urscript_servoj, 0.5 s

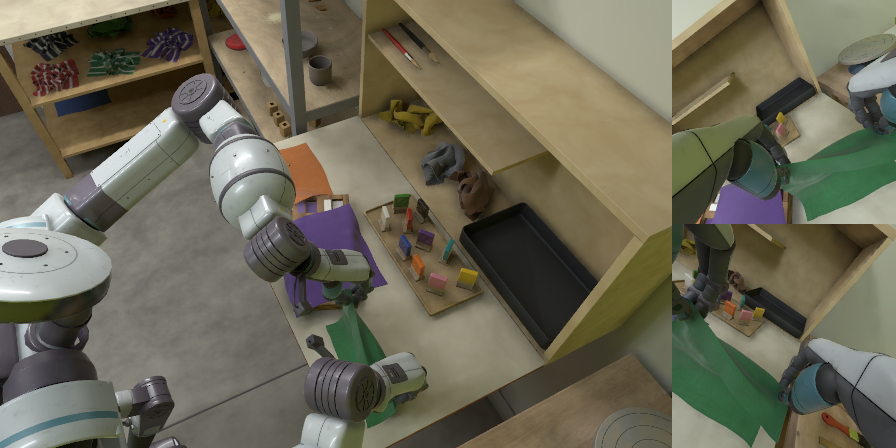R joints 114 73 -53 125 -107 88 -132, 651 -334 124, 0 0 -100, 100 1 0, 0, tips 24 66 150, 30 84 153, 6 72 153. L joints 146 17 -84 110 75 -97 92, 648 -142 174, 0 0 -100, -100 -1 0, 0, tips 24 -60 148, 30 -79 154, 6 -82 152. Torso joints 276. Base. Camera 418 -595 1088, 26 55 -80, 90 -43 0
servoj([1.9831, 1.2770, -0.9166, 2.1904, -1.8614, 1.5436, -2.3073]) # right
rq_move(255) # right
set_thumb([0.024, 0.066, 0.150]) # right
set_index([0.030, 0.084, 0.153]) # right
set_middle([0.006, 0.072, 0.153]) # right
servoj([2.5516, 0.2975, -1.4580, 1.9235, 1.3094, -1.6989, 1.5999]) # left
rq_move(255) # left
set_thumb([0.024, -0.060, 0.148]) # left
set_index([0.030, -0.079, 0.154]) # left
set_middle([0.006, -0.082, 0.152]) # left
set_torso([0.276])
set_base([0.000, 0.000, 0.0000])

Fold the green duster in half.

servoj([1.9117, 1.2106, -0.9652, 2.0907, -1.9741, 1.4563, -2.3399]) # right
set_thumb([0.025, 0.082, 0.141]) # right
set_index([0.029, 0.073, 0.151]) # right
set_middle([0.007, 0.065, 0.151]) # right
servoj([2.4824, 0.3007, -1.5247, 1.8470, 1.2111, -1.6109, 1.5394]) # left
set_thumb([0.024, -0.073, 0.142]) # left
set_index([0.029, -0.062, 0.149]) # left
set_base([0.000, 0.000, -0.0002])
